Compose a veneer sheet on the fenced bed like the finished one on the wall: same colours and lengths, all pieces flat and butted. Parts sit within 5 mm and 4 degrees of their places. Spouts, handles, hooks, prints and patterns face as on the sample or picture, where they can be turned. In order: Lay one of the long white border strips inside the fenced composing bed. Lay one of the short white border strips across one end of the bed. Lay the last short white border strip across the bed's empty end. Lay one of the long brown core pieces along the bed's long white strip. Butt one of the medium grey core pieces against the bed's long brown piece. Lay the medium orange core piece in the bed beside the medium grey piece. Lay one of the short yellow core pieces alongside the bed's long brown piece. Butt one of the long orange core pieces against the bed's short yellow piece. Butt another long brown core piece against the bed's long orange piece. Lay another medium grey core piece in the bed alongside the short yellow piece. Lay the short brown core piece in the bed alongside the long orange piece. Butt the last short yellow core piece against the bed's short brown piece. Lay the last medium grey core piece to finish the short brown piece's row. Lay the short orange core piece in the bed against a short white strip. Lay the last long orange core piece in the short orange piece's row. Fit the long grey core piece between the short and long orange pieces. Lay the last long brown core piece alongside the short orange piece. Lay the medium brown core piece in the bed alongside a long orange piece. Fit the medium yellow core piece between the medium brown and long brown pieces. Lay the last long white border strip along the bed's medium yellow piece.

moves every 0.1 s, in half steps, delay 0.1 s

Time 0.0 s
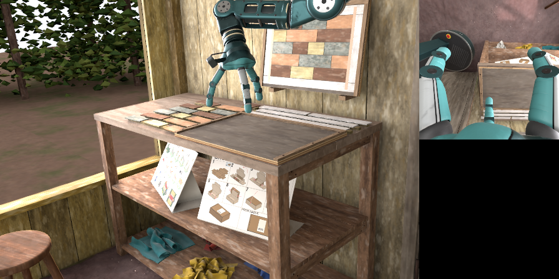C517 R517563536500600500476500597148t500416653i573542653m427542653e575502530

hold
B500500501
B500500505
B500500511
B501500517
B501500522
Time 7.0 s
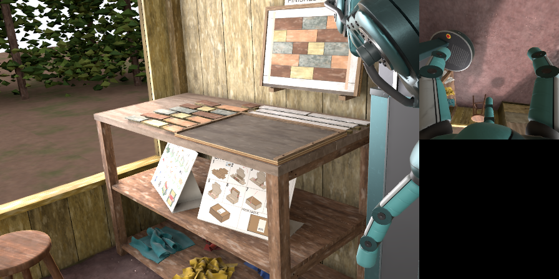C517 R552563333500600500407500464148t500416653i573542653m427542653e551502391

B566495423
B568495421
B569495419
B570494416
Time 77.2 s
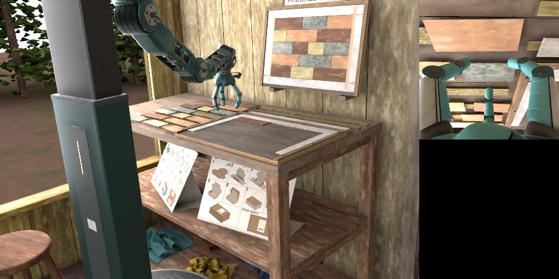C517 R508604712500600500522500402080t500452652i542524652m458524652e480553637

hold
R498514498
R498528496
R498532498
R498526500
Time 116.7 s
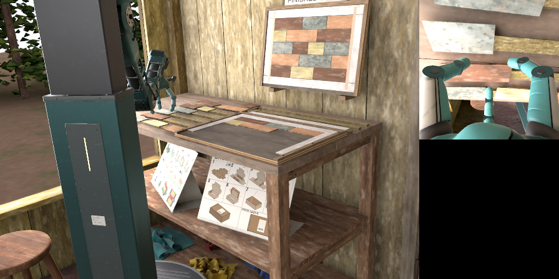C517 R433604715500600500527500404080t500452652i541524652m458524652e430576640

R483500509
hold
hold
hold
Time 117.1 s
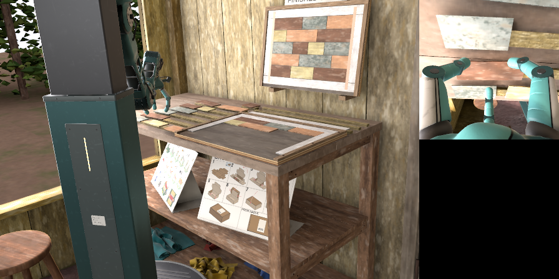C517 R429604717500600500527500404080t500452652i541524652m458524652e428576641

hold
R500498498e500508504
Re501516508
R500498500e501522514
Re501522516
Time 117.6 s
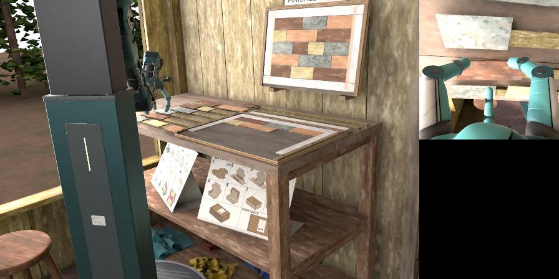C517 R429604717500600500527500404080t500452652i541524652m458524652e428578642

Re501522516
R500500500e501518514
R500502500e501514508
hold
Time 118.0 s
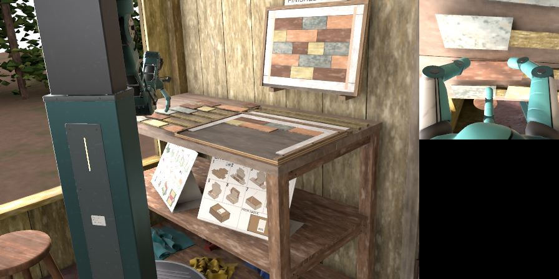C517 R429604717500600500527500404080t500452652i541524652m458524652e428582645

hold
hold
hold
R504506500500502500500
R506510502
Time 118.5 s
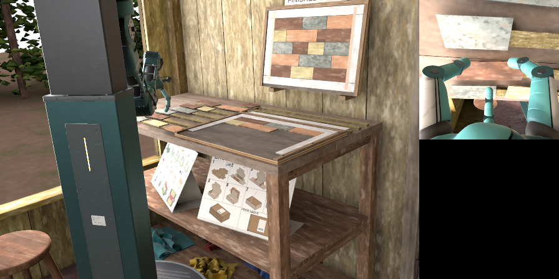C517 R429604717500600500527500404080t500452652i541524652m458524652e429583645

R506518502500502498500
R504522502
R500524500
R500522500
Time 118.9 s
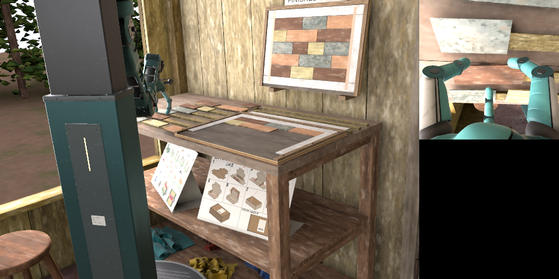C517 R430608717500600500526500403080t500452652i541524652m458524652e429584643

hold
R500504500
hold
hold
Rt500503500i498499500m502499500
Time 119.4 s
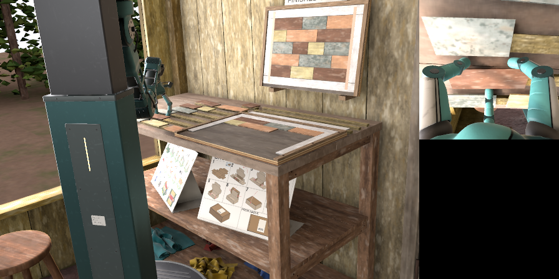C517 R430611717500600500526500403080t500452652i541524652m458524652e428584643

Rt500508500i493496500m507496500
Rt500501500i498499500m502499500
Rt500504499i494497499m506497499
R500498500t500503499i495497499m505497499
R500488500m506497499
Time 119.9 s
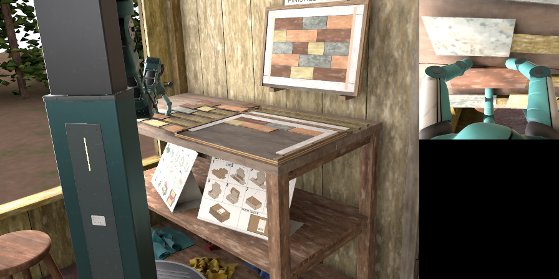C517 R430610717500600500526500403072t500456652i538522652m462522652e428584643

R504476498t500503500
R519466488
R538462475502500500500
R565470463506500500500
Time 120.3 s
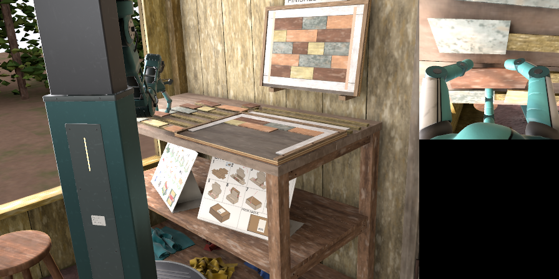C517 R431606716500600500526500403069t500458652i536521652m462522652e429584644

R585482457510500499500
R597490456512502497500
R599492456514502495500
R599494456511502493500
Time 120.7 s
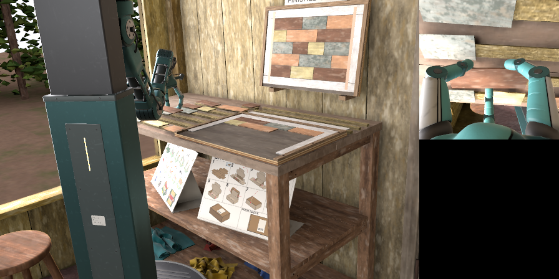C517 R448601708501600507525507404069t500458652i536521652m462522652e436586638

R599494454509500491500
R598496452507500491500
R598498450507502491500
R598498448505502492500
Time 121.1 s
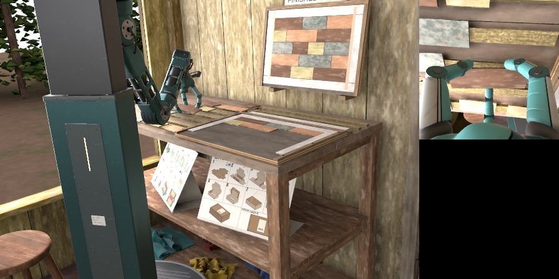C517 R469600699507599515526513404069t500458652i536521652m462522652e444588630

R594500446503502490500
R592502444501502490500
R591502440499502492500
R589500439497502492500
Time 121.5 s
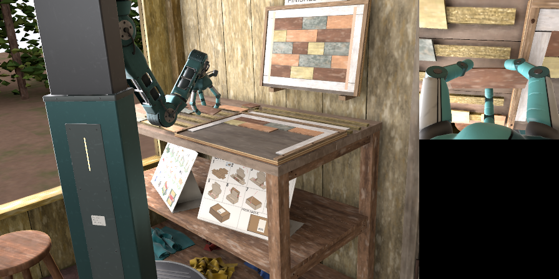C517 R489600688513597519525515404069t500458652i536521652m462522652e450589624

R587500437497502492500
R585500433496502494500
R583500429494502496500
R582498427494502496500
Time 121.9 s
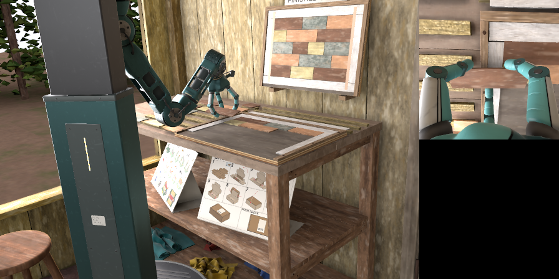C517 R508600674518597517525512404069t500458652i536521652m462522652e458587620

R580498425494502498500
R576498424492502501500
R574498422490502501500
R574500420490502503500
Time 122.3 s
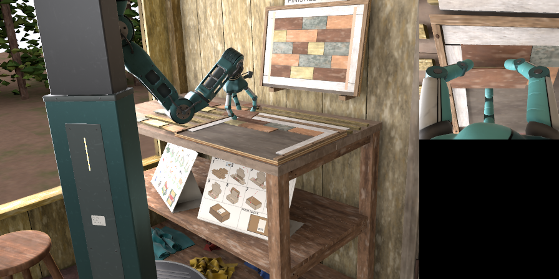C517 R525600658519597512524508403069t500458652i536521652m462522652e468583615

R572500418492502505500
R569502416493502509500
R567504414493502509500
R567506412491502511500
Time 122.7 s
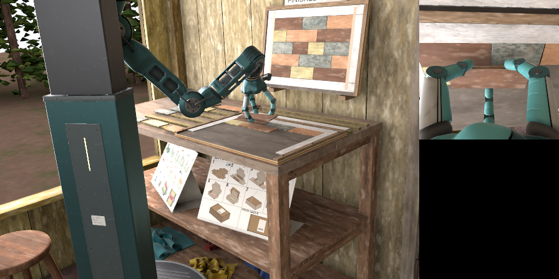C517 R541600641515599506522503403069t500458652i536521652m462522652e480576609

R565506412493502513500
R563504415495502514500
R559504417495500514500
R544510422497500510500
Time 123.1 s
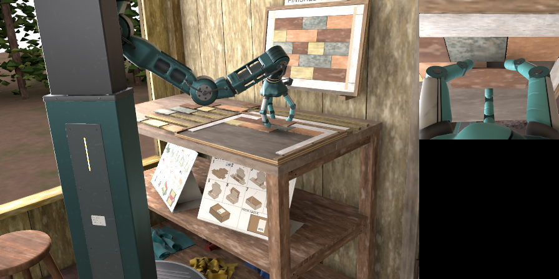C517 R555602622505600502521500402069t500458652i536521652m462522652e492564601

R527518432
R514524449498500502500
R507524467
R503518486
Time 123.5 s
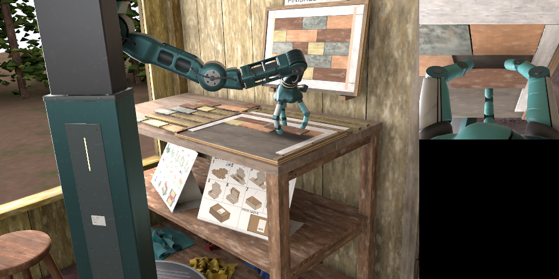C517 R562605608500600500521500402069t500458652i536521652m462522652e500552594

R500512496
R500506500
hold
hold
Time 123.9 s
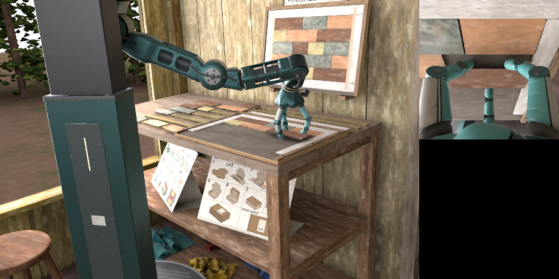C517 R562608606500600500521500402069t500458652i536521652m462522652e500551593

hold
R498500502m505497500
Rt500499500i500500501m502499500
Rt500497500i503502500m499501500
R500500500t500496500i504502500m498501500
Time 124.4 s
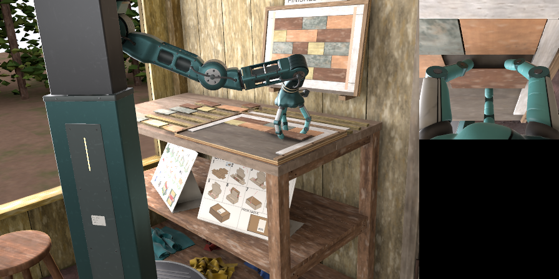C517 R562608606500600500521500402069t500458652i536521652m462522653e500552593

Rt500496500i504502500
Rt500498500
Ri501500500
hold
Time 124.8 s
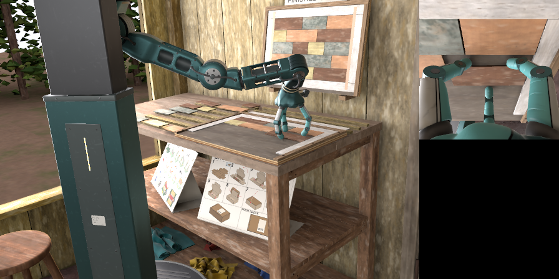C517 R562608606500600500521500402076t500454652i540523652m460523652e500552593

R500498498506500496500
R500494496513500487500
R504494500513500485500
R513498511
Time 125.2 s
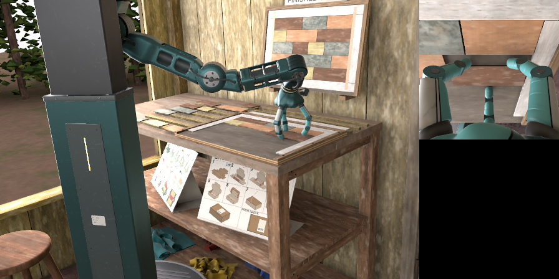C517 R562607606504600504521503402076t500454652i540523652m460523652e498555592

R522500520
R524502522
R517502515
R507500507
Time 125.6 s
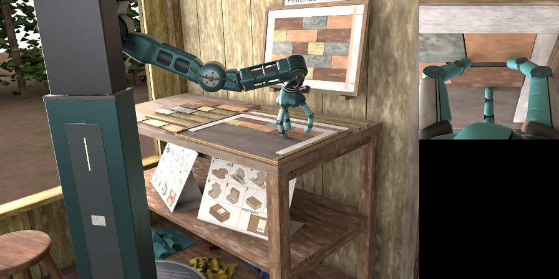C517 R566607609507600506521505402077t500454652i540523652m459524652e500551593

R502500504
hold
hold
hold
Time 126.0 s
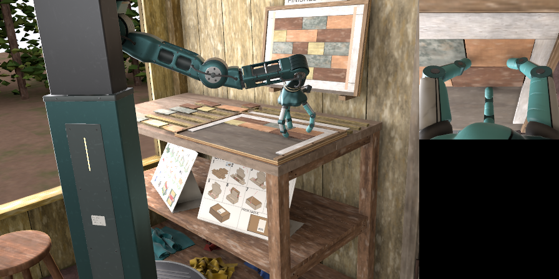C517 R567607610507600507521505402077t500454652i540523652m459523652e501550593

Rm501499500
R494496500t500498500i502501500m499501500
R486488505
R482478526500494496500
R476474556499480492500
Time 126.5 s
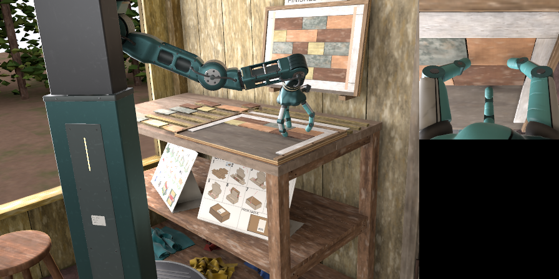C517 R565605611508599507522505402079t500452652i541524652m459524652e498555594

R483478588499462484500
R499486614496446472500
R510490628495438466500
R509490632495434464500
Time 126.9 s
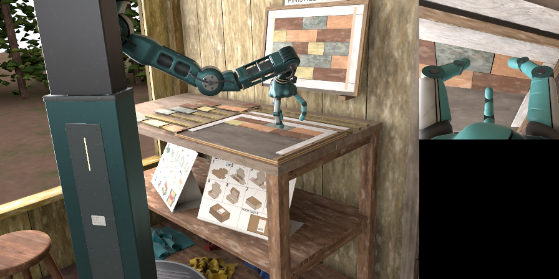C517 R563601627518598508545499411080t500452652i542524652m459524652e496558602

R502488628493434464500
R494488629491434465500
R488486629491432463500
R482484628489432463500
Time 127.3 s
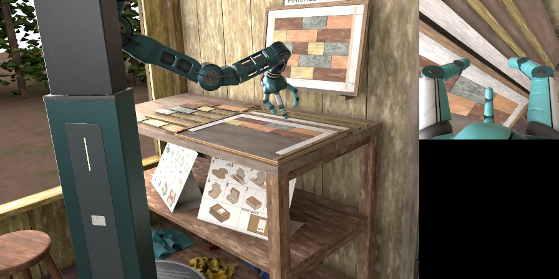C517 R564599655537591517579479442080t500452652i542524652m459524652e495556618

R474482627487430463500
R464482623485430465500
R453484618483430465500
R445486617481428465500
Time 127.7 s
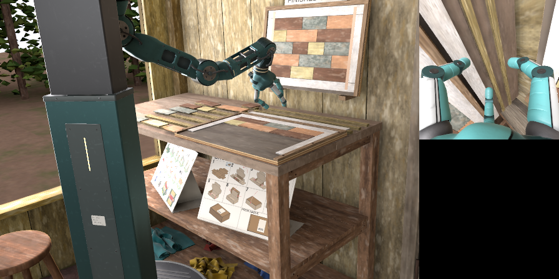C517 R559595682548582531587453490080t500452652i542524652m459524652e490554632

R435490612477426468500
R426494606475426470500
R418496599474426472500
R409500592472426474500
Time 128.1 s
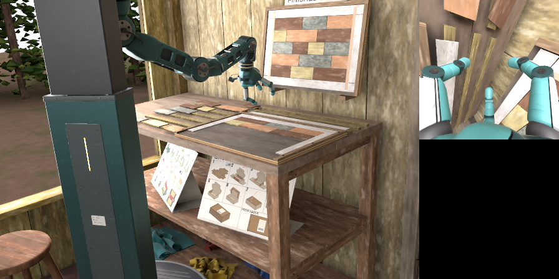C517 R546593707546576545565436541080t500452652i542524652m459524652e481553646

R401504584470426476500
R394508575468426479500
R389510565468426481500
R384512556467428485500
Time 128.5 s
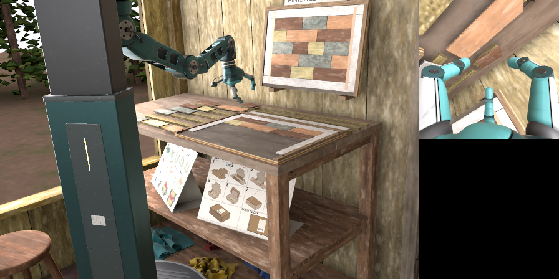C517 R525594725534580550520442579080t500452652i542524652m459524652e470552658

R379514546465428487500
R377516538463428489500
R374518528463430491500
R373516520463430493500
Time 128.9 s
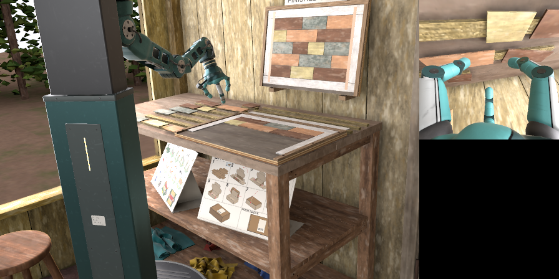C517 R495597735516590540462468587080t500452652i542524652m459524652e452551668

R370516511461430495500
R370514503462432497500
R371514496462432501500
R373514492464432501500
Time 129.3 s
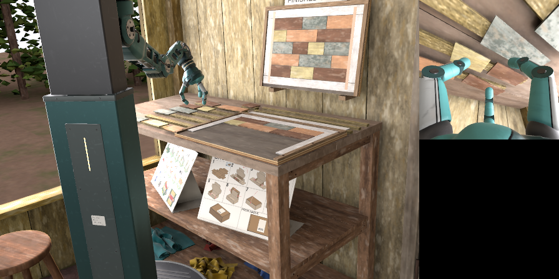C517 R471600736505598522427489567080t500452652i542524652m459524652e441551672

R383514495470442500500
R400514502482458501500
R424510506492476501500
R450506504
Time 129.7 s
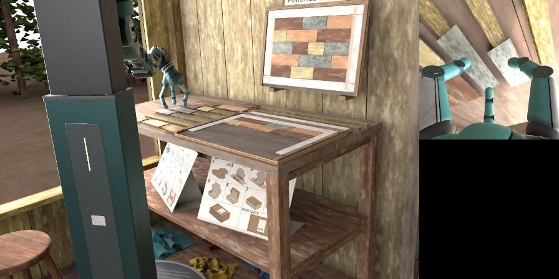C517 R446603735500600501405500532080t500452652i542524652m459524652e427550674

R474500502
R488500501500500502500
hold
hold
